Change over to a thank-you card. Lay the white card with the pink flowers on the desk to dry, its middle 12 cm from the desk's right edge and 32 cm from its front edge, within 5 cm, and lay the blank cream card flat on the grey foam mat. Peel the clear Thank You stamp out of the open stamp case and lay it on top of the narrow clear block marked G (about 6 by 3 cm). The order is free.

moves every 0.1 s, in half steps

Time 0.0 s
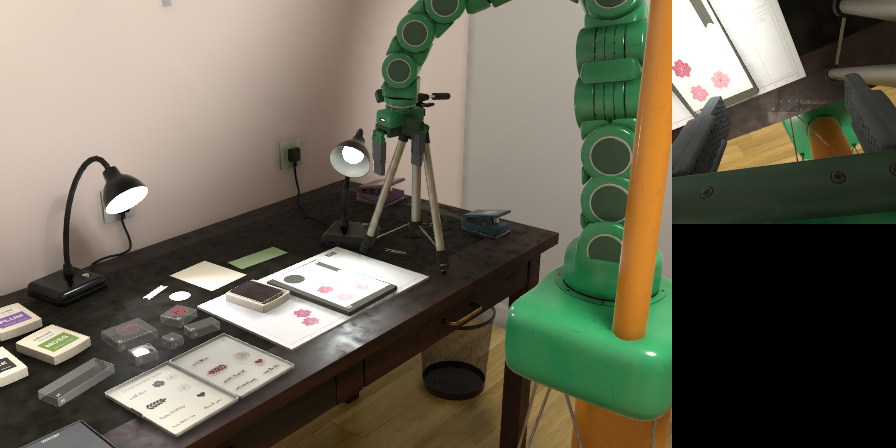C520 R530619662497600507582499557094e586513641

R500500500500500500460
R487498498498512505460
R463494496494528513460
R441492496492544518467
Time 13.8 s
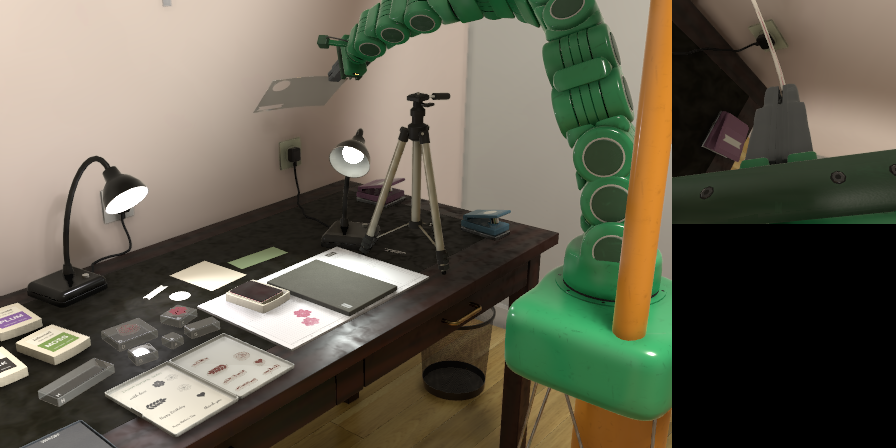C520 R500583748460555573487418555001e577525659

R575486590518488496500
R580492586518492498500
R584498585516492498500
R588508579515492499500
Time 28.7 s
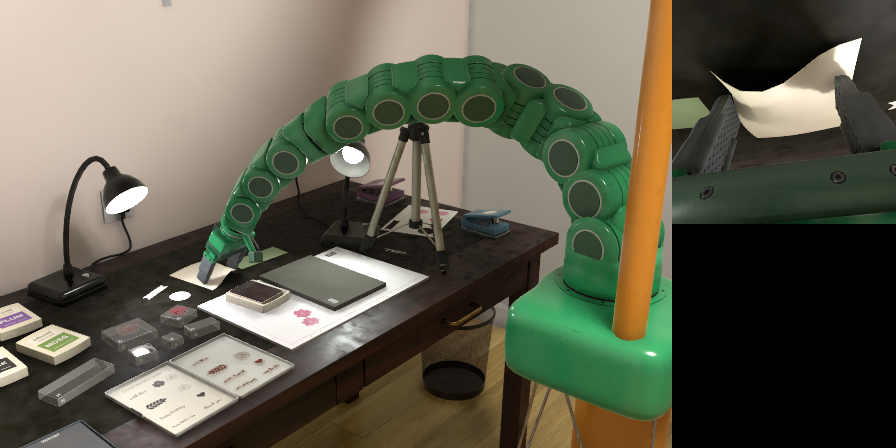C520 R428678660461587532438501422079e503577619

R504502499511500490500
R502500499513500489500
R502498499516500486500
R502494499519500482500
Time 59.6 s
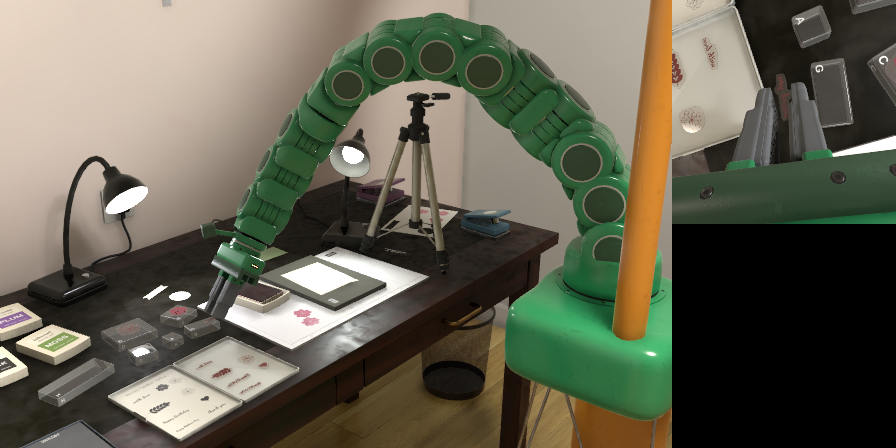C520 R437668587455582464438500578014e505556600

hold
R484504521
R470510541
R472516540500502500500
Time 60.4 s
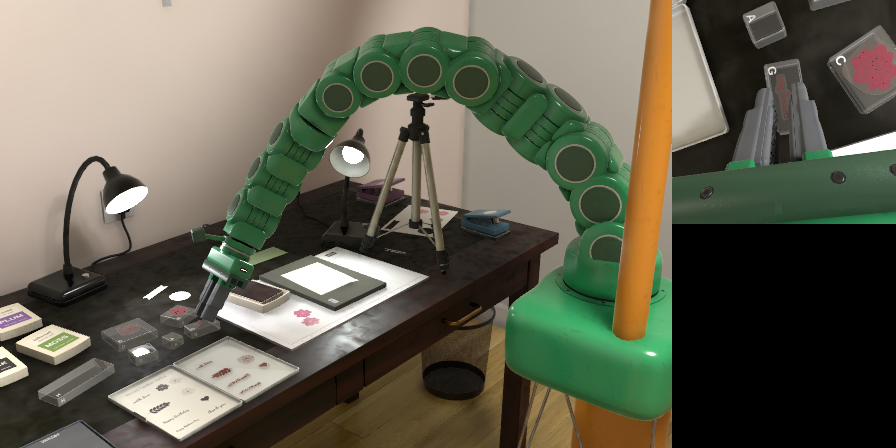C520 R431674596455582465439500579014e500564607

hold
hold
hold
R502500499
R501498497
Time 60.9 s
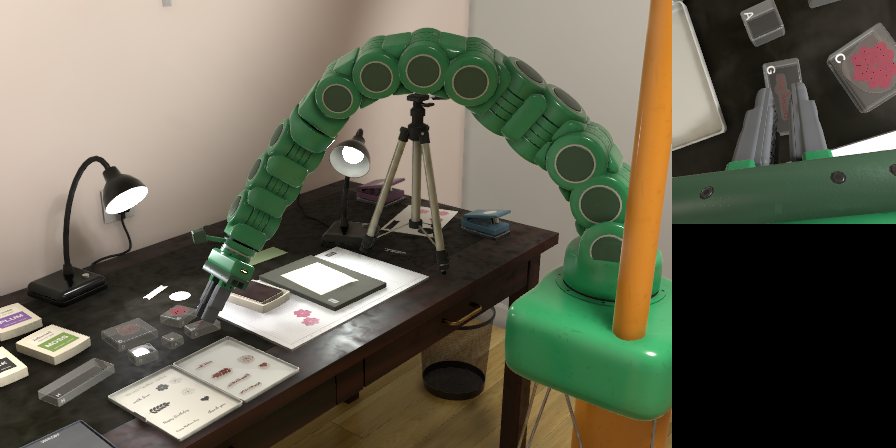C520 R431674596454582465439500579014e500564607

R499496498
R500498500500500500512
hold
hold
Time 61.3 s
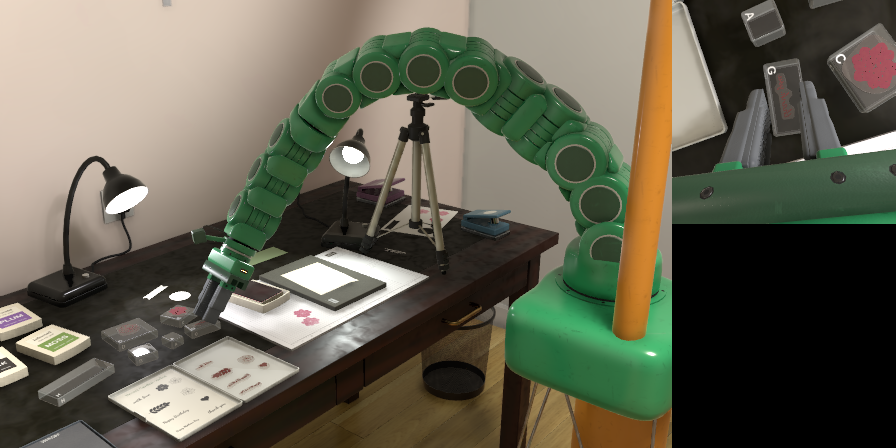C520 R431674596454582465439500579026e500564607

hold
R500496500
R503482501
R505464502
R511446507
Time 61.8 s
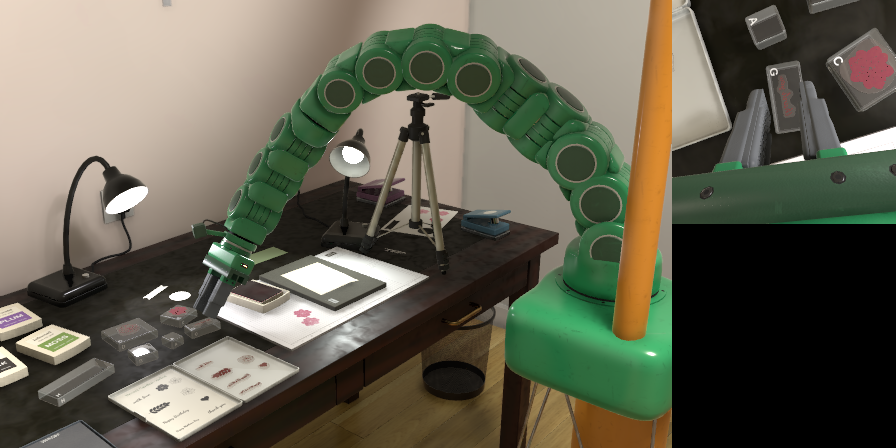C520 R431670596454582465439499579026e502560607

R518432515
R522420520e535440492
R522414520e539438490
R519430517e532450495
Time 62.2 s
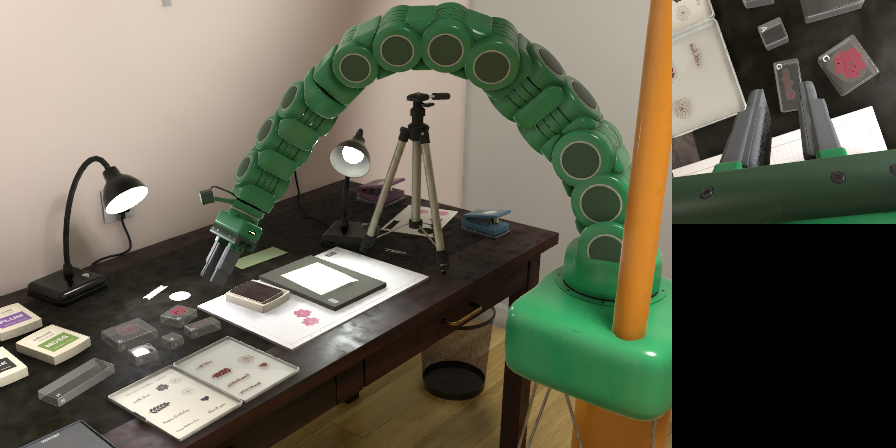C520 R436653600454582465439499579026e510548605

R512448510
R505472507
hold
hold
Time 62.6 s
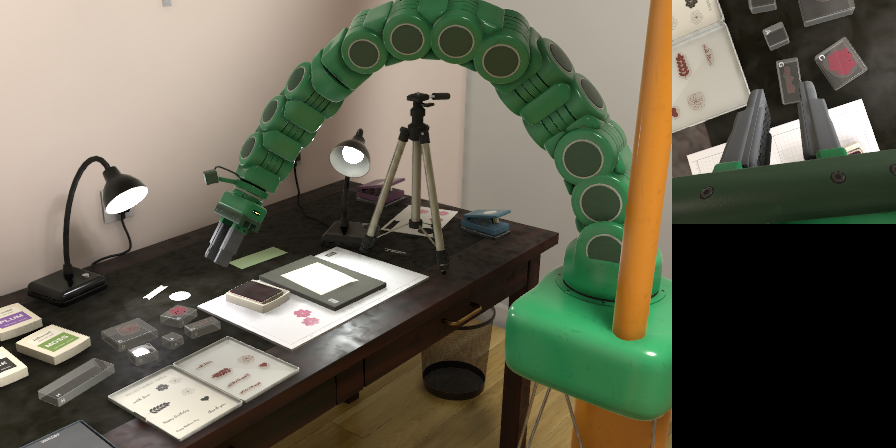C520 R438646601454582465439499579026e513543605

hold
hold
hold
hold
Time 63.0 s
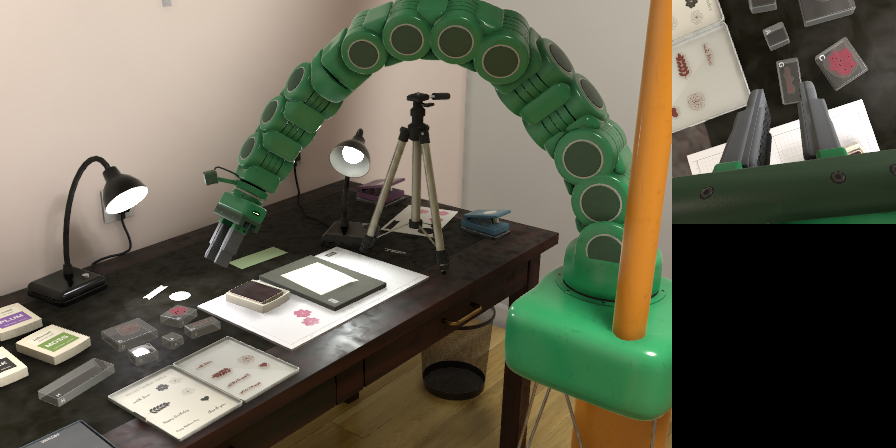C520 R438646601454582465439500579026e513543605

hold
hold
hold
hold
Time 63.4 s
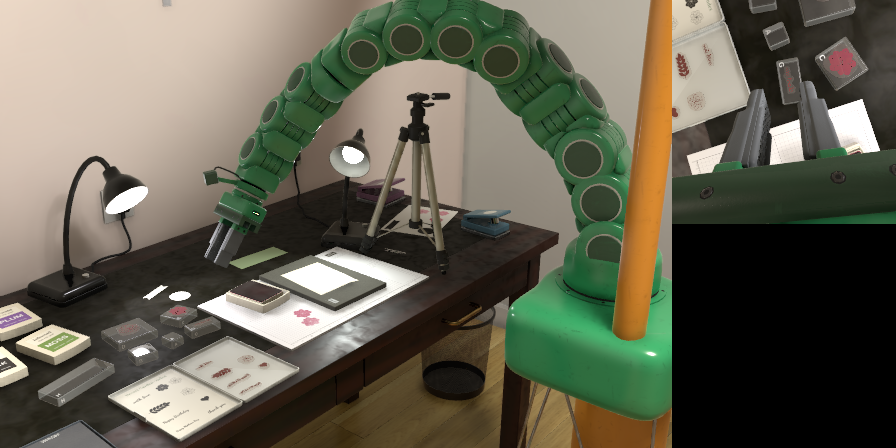C520 R438646601454582465439500579026e513543605

done
